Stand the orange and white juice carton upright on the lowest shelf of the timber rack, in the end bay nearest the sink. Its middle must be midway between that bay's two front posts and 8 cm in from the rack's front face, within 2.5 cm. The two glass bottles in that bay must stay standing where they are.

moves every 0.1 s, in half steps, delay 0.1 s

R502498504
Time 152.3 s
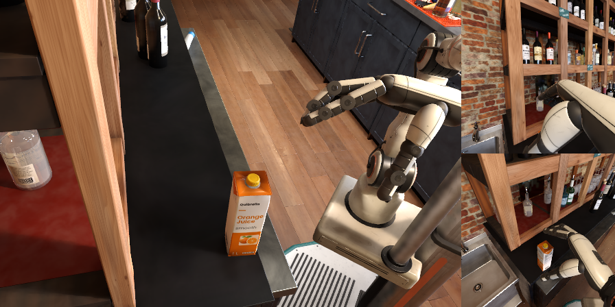C544 R553592354435564460426456551136t521485675i530648677m506649678r482650673l460647646e645600463

R499502507498502501500t500506501i500494501m500494500r500494500l500496502
R496508513494506501500t500510501i500490501m500489500r500489500l500492504
R490514521491512500500t500512503i500494502m500495500r500493500l500495503
R489518523487516502500t500502500i500499500m500499500r500499500l500503499
R489520526484520504500t500501500m500499500r500498500l500501500
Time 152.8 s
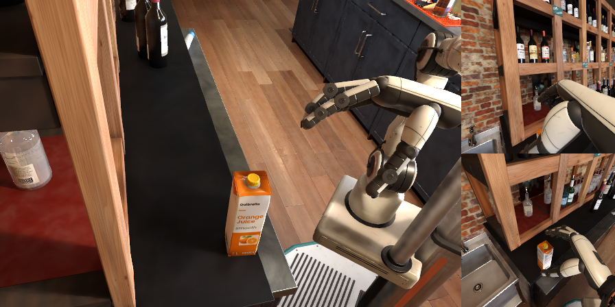C544 R552594357432562461429459558125t521495678i530641679m506641678r482641673l460641649e645600463

R488522529482526505500t500515501i500491501m500494500r500498500l501497501
R488522529479528504500t500500499i500508498m500498500l500498501
R489522526479528504500i500509497m500499500
R489520526479530502500
R489520523479530502500t500497500i500501499
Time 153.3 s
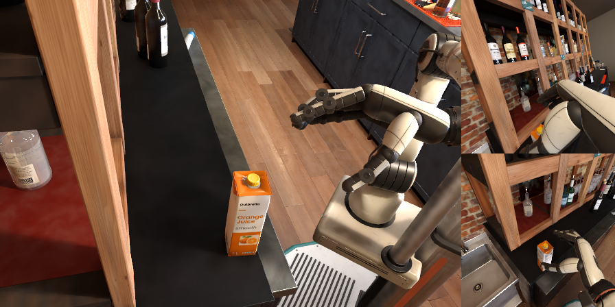C544 R548600364421553468447470579122t521496677i530641679m506638678r482639673l460641649e645599461

R488520522478530505500i500497499l500499501
R488520524479530504500l500498501
R488522524479528504500
R486524525479528504500
R487524522481526503500
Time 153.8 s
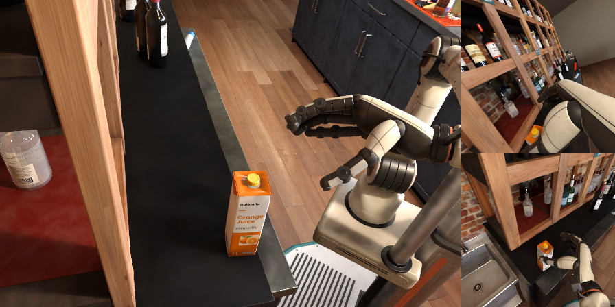C544 R544605371413544479471487595122t521495677i530638678m506638678r482639673l461638651e643598453

R486522521483522502500
R488518520487518502500
R491516518491514500500
R495512512496508500500
hold
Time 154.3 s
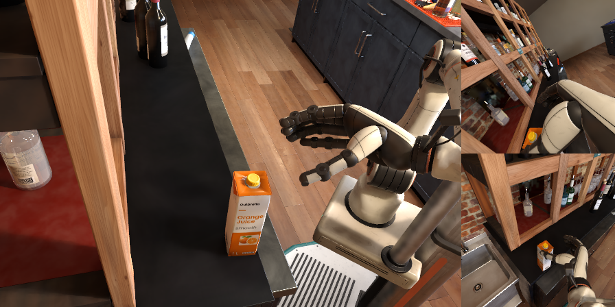C544 R540611376409541489488500599122t521495677i530638678m506638678r482639673l461638651e641597447

R499500503500500500500
hold
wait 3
R503498505
hold
hold
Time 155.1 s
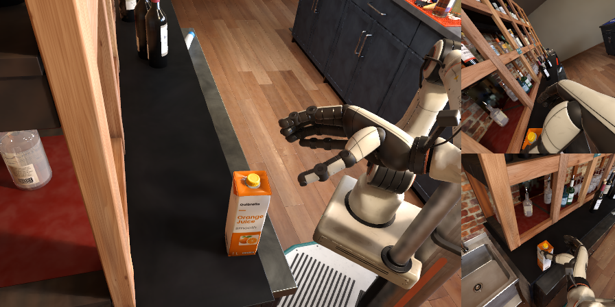C544 R540611376409541490489500599122t521495677i530638678m506638678r482639673l461638651e641597447

hold
R494514501t500502500i500495500m500497500r500497500l500496502
R487532502t500508500i500490500m500491500r500491500l500492503
R480548501t500511500i500487500m500488500r500488500l500490504
R479556502t500510500i500494500m500489500r500489500l500495502
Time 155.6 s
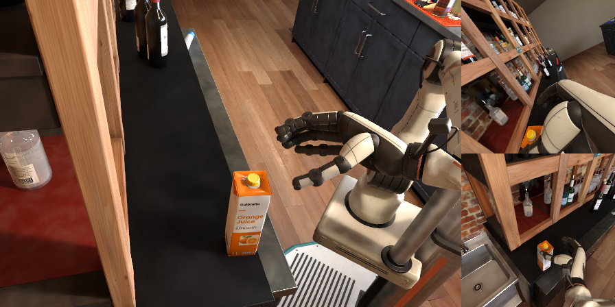C544 R538616376409541490489500599109t522500677i529630678m506632678r482633673l461629654e641597446

R476564501t500503500i500495500m500495500r500495500
R474566502t500503500m500497500r500497500
R471568501t500503500
R470568499
R473560500t500503500i500497500m500498500
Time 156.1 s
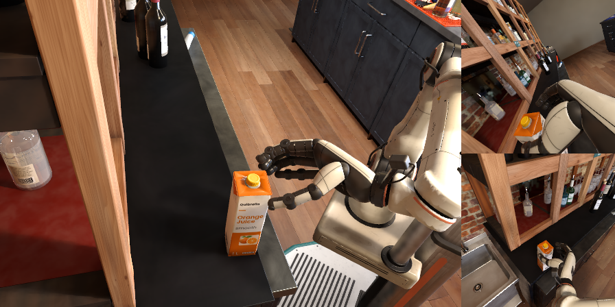C544 R530634375409540490489500599093t522509677i529623678m506623678r482624673l461627655e639597442

R476554501t500501500i501500500m500499500
R480544501i500501500m500501500
R485534501m500501500
R491524500
R495516503
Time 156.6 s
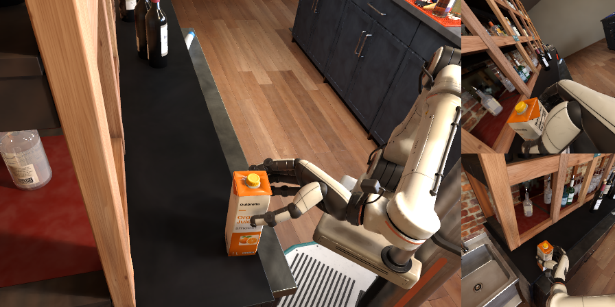C544 R524647374409540489488500599092t522510677i529623678m506623678r482624673l461627655e636597436

R497506504
R499500503
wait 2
Rt500504500i500494500m500495500r500495500l500497500
hold
Ri500494500m500495500r500495500l500496500
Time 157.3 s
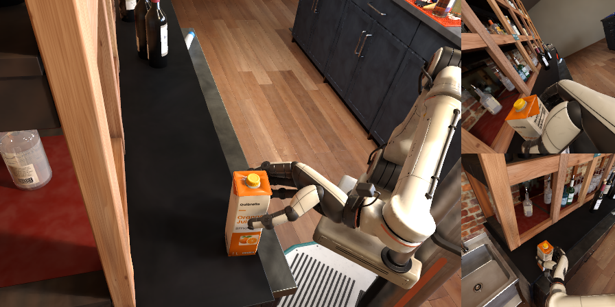C544 R523649374409541489488500599090t522511677i529622678m506622678r482623673l461625655e636597435

Rt500503500i500495500m500495500r500495500l500496500
Rt500503500i500495500m500495500r500495500l500496500
Rt500504500i500495500m500495500r500495500l500496500
Rt500504500i500495500m500495500r500495500l500496500
Rt500504500i500495500m500495500r500495500l500496500
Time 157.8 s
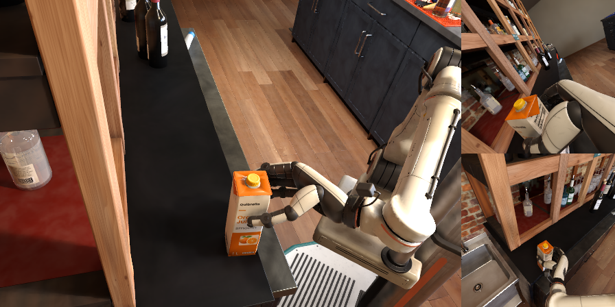C544 R523649374409541489488500599075t522516677i529612678m506614678r482614673l461618655e636597435

Rt500504500i500495500m500495500r500495500l500497500
Rt500504500i501496500m500495500r500495500l500497500
Rt499500500i501496500m500495500r500495500l500496500
Rt500501500i501500500m500499500r500494500l500495500
Rt500516498i499494499m500497499r500498500l500493500
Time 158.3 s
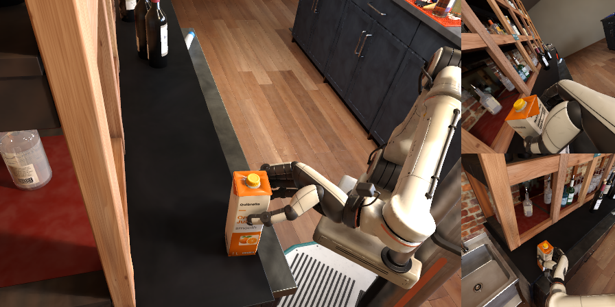C544 R523649374409541489488500599066t522519677i530606678m506606678r482606673l461611655e636597435

Rt502532495i499487498m500494498r500497499
Rt503541491i499481496m500490497r500495499
Rt503539491
Rt503540491i499478496m500487497l500497500
R502500504498500501500
hold
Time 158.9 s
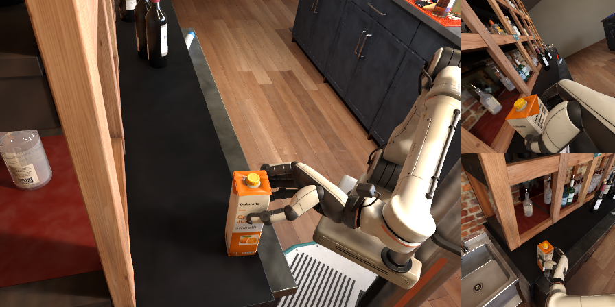C544 R523649374409541489488500599062t522523677i529606678m506606678r482606673l461604655e636597435

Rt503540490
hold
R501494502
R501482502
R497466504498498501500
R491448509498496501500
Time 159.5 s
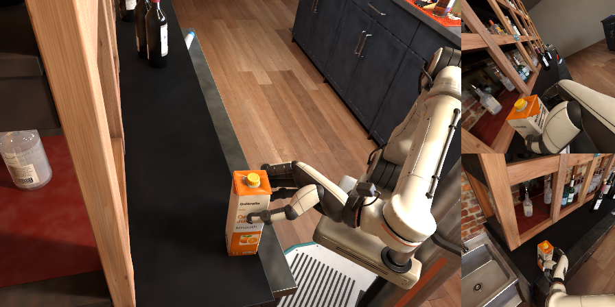C544 R523647374409541489488499599062t521523677i529606678m505606678r482606673l461603655e636597435

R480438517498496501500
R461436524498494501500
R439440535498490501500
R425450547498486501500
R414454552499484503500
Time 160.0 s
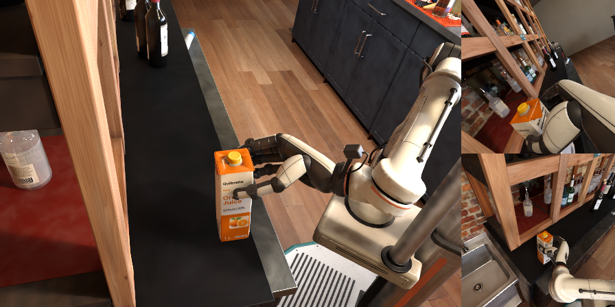C544 R512633380411541483481501598061t519523677i529606678m505606678r482606673l461603655e639597440

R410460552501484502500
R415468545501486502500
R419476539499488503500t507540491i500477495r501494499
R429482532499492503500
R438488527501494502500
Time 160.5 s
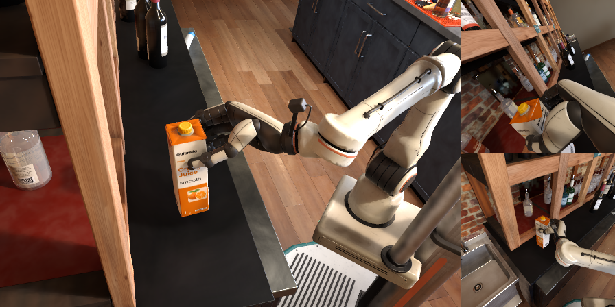C544 R487626390414541470468501595061t520523677i529606678m505606678r482606673l461603655e639597441

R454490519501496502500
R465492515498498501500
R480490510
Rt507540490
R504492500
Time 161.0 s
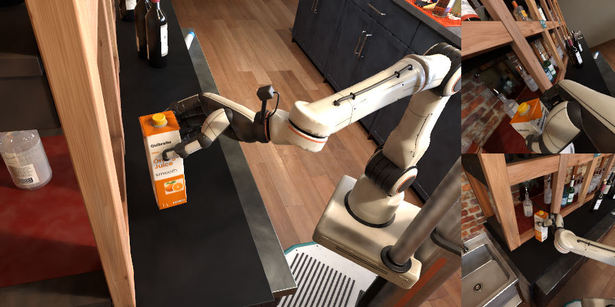C544 R476626394415541467464501593061t520523677i529606678m505606678r482606673l461603655e634597438

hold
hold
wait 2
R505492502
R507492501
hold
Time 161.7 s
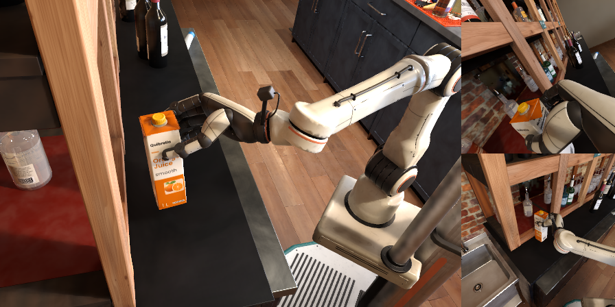C544 R476626394415541468465500594061t520523677i529606678m505606678r482605673l461603655e633597438

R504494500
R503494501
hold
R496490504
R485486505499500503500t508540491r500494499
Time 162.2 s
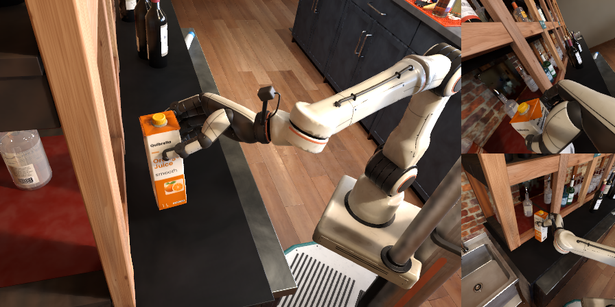C544 R476626394415541468465500594061t520523677i529606678m505606678r482605673l461603655e633597438

R470482506501500506500
R456482507502500508500
R444488504502500508500
R432492503503500510500
R428494503501500511500
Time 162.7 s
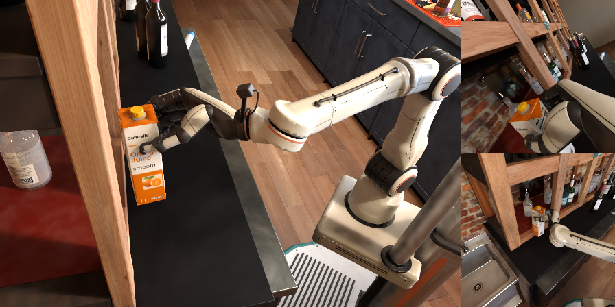C544 R463623394413537468465497593061t522523677i529606678m505605678r482604673l461603655e626598434

R428494503t505540490
R431494506
R437494505
R446494505
R454494503
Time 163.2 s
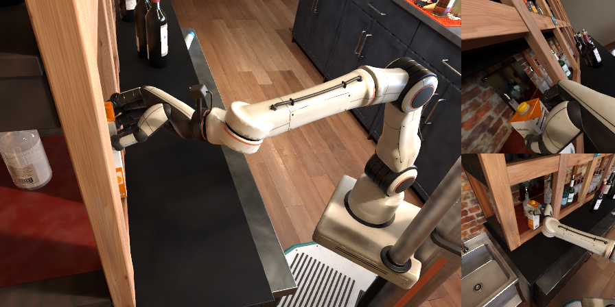C544 R443624395412535468464496593061t522523677i529606678m505605678r482604673l461603655e609603428

R462496504
R468500503
R481506503
R494510501
R503508501
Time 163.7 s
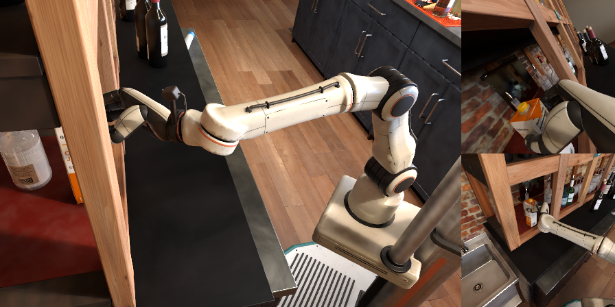C544 R433626395412534468465496593061t522523677i529606678m505605678r482604673l461603655e600608425

R504504500
Rt504540490
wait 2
R503500501t502521497i500488498m500494499r500497499
Rt501500500i499500500m500499500r500499500
R503498501t500499500i500501500m500501500r500501500l500501500
R504496503500500500500t500499500i500502500m500502500r500502500l500502500
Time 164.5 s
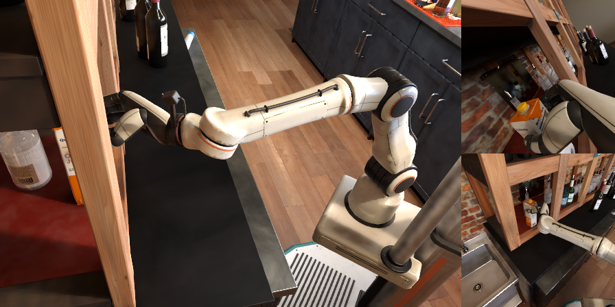C544 R433627395411534468465495593063t522521677i528606678m505605678r482604673l461603655e599608425

R504496503t501500500i500503500m500503500r500503500l500503500
R504496503t501499500i500503500m500503500r500503500l500504500
R503496501t500495500i501508500m500508500r500510500l500513500
R505496502t500491499i501512500m500512500r500514500l500516500
R512496505t500486499i501515500m501515500r500517500l501516500
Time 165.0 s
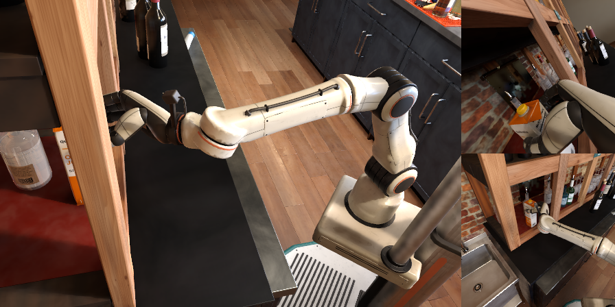C544 R433627395411534468465495593073t522517677i529612678m505611678r482610673l461610656e599608425

R522498507t500486500i501516500m501516500r500517500l501513498
R537496511t500486500i500516499m500517499r500517500l500512496
R553496516t500489500i500513499m500514499r500514500l499514495
R567494522i500507500
R581494526500500500500
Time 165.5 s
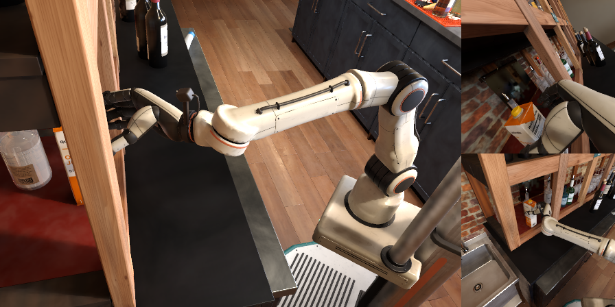C544 R440626397411533468465495593120t522496677i530637678m506636678r482637673l461635652e606604428

R593492529l500501500
R598490529
R595488528
R584488525
R568490519
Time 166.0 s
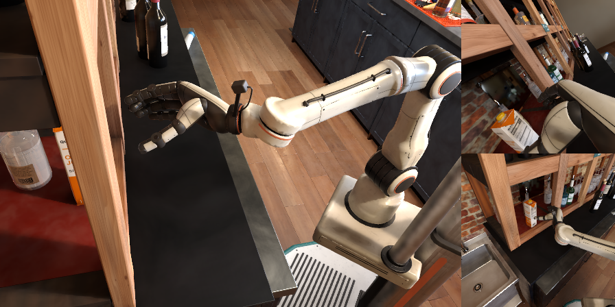C544 R464624405411533468465495593125t522493676i530639678m506640678r482641673l460640650e629598437

R547492512
R523496506
R509498504
hold
hold
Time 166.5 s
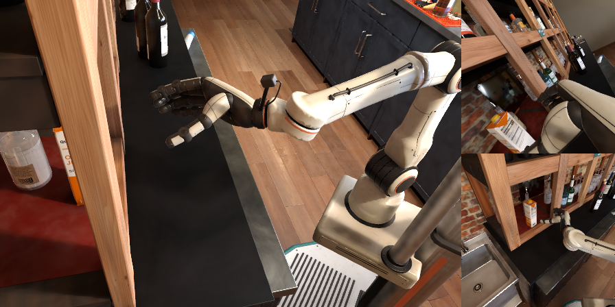C544 R475623408411533468465495593125t522493676i530639678m506640678r482641673l460640650e639597441

hold
hold
hold
hold
hold
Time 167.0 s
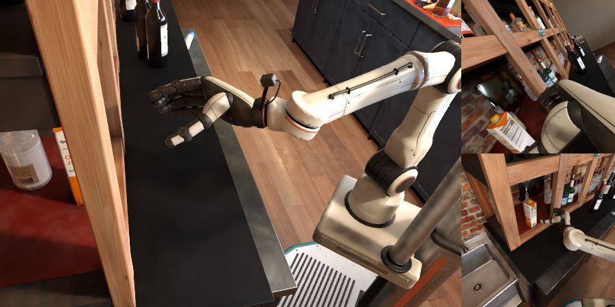C544 R475623408411533468465495593125t522493676i530639678m506640678r482641673l460640650e639597441

hold
hold
hold
hold
hold
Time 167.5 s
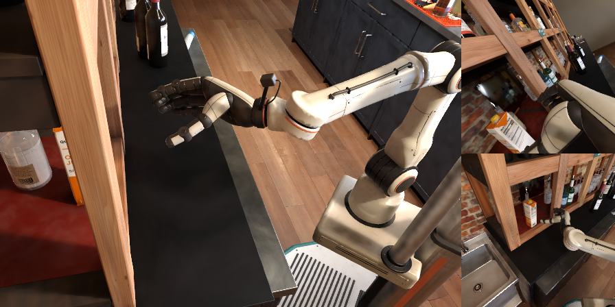C544 R475623408411533468465495593125t522493676i530639678m506640678r482641673l460640650e639597441

done
